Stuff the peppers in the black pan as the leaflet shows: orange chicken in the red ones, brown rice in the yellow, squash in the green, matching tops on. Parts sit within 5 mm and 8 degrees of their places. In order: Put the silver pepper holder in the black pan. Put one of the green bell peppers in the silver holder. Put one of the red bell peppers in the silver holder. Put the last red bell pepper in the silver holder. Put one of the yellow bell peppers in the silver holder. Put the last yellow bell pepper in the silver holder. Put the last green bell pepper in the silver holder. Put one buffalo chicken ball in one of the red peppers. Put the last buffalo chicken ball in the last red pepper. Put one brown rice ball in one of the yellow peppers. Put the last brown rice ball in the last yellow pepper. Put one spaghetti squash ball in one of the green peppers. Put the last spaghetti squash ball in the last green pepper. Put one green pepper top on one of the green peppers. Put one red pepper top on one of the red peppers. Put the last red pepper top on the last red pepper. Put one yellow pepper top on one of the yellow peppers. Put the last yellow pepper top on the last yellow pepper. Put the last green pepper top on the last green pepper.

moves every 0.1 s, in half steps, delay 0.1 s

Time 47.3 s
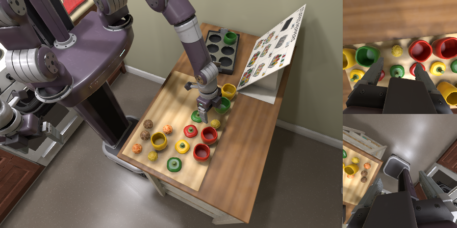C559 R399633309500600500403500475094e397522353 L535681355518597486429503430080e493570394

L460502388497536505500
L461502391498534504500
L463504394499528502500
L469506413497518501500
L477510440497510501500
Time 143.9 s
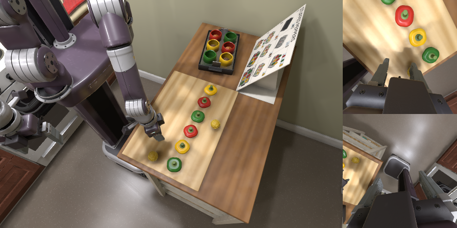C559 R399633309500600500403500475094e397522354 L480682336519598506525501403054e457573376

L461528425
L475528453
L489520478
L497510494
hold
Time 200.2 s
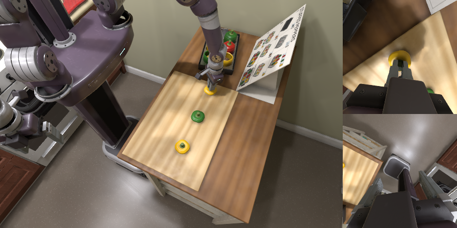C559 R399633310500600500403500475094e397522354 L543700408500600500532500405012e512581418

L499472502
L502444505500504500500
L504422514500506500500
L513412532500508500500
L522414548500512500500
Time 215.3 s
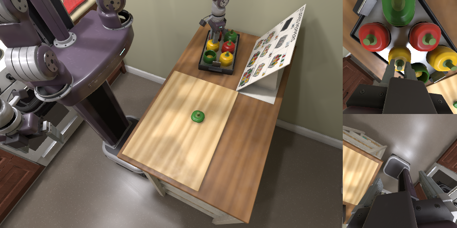C559 R399633310500600500403500475094e397522354 L552687481500600500530500405026e511575466

L494466481500502500500
L485462447500504500500
L477468415500512500500
L470478398500522500500
Re500500500 L468486390500528500500e502464436
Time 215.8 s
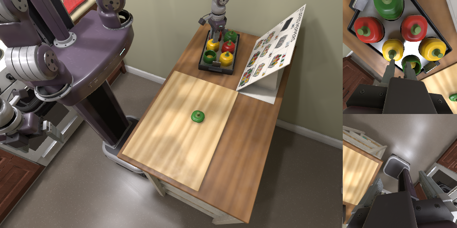C559 R399633310500600500403500475094e397522354 L550680472501600500526500403026e510567460

L468492386499532502500
L469496388499532502504
L470498389497532501500
L469498388497532501500
L467498387499532502500
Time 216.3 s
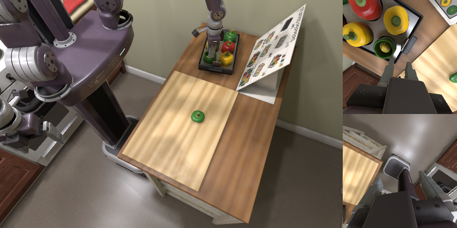C559 R399633310500600500403500475094e397522354 L543678443501600501499501400030e509560442

L469498388500532500500
L469498388497532501500
L469500388497532501500
L469502388497532501500
L469504388497532501500
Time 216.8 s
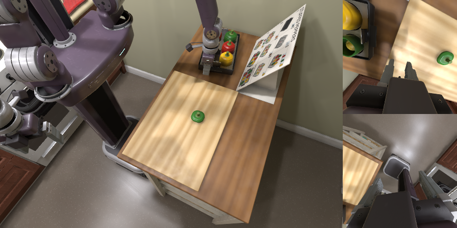C559 R399633309500600500403500475094e397522354 L535678414500600501471501404030e505559422

L469506388497532501500
L470510389498532499500
L470516389498532499500
L472526395497530501500
L474538405497526501500
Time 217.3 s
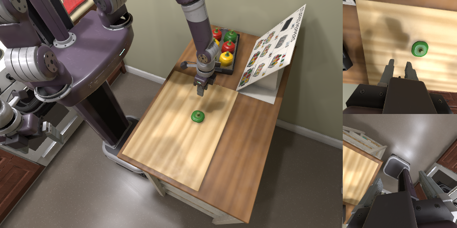C559 R399633309500600500403500475094e397522354 L528680385500600501445501416030e499563403

L479542428497518501500
L488538459498510499500
L494526486
L496514498
hold
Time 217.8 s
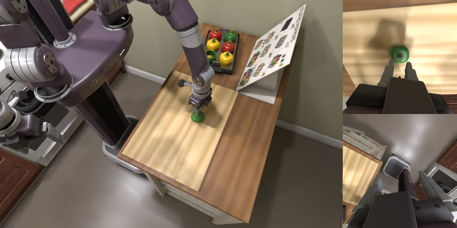C559 R399633309500600500403500475094e397522354 L524690370500600501434500425030e496573393

hold
hold
L500498500
L500500500
L499506502
L498516504
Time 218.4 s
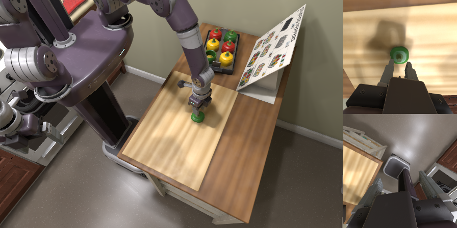C559 R399633309500600500403500475094e397522354 L524690369500600500434500425030e496574393

L498532504
L499542502
L499538502
L499524502500500500480
L499512502
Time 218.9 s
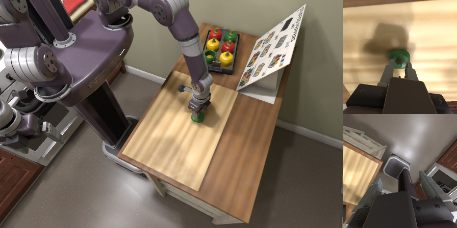C559 R399633309500600500403500475094e397522354 L524698369500600500434500425030e497581392

hold
L498504504500500500497
hold
L498504504500500500497
L498504504500500500497
hold
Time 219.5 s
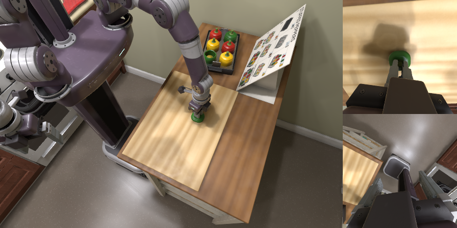C559 R399633309500600500403500475094e397522354 L524700369500600500434500425013e498582392

hold
L499488502
L498468504
L503438511500494500500
L506420528500488500500
L511416551500480500500
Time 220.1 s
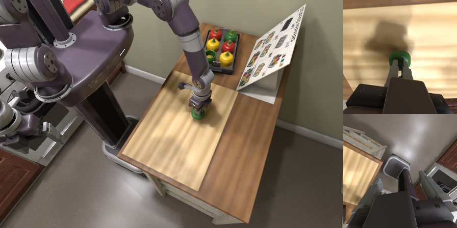C559 R399633309500600500403500475094e397523354 L524691371500600500436500423013e497576393

L517424575500472500500
L522440591500468500500
L524458601502466501500
L525472606502466501500
L526480609502468501500
